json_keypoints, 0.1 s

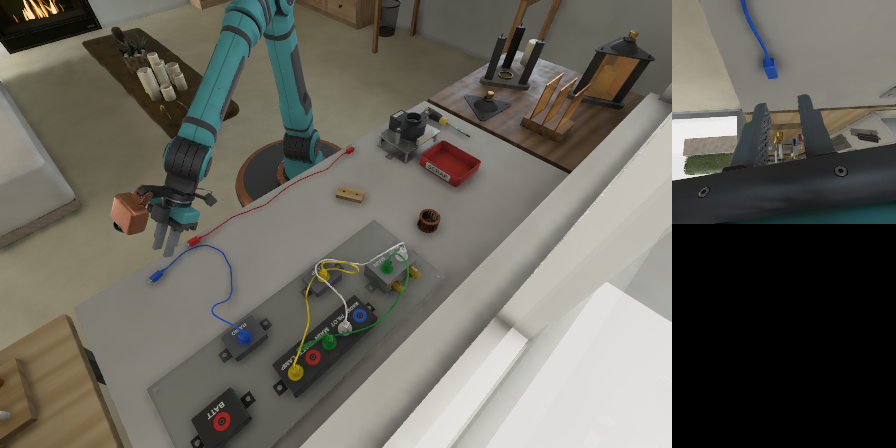R 341 -695 887, 6 -65 -75, 98 17 -6, 27. Camera 952 -745 1533, -43 45 -78, 74 67 -1
{"arm": {"points": [333.4, -616.9, 977.1, 318.0, -699.2, 888.0, 364.1, -691.4, 885.2]}}

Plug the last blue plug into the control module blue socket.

{"arm": {"points": [326.5, -623.7, 956.4, 307.7, -704.8, 866.8, 354.4, -701.9, 866.6]}}
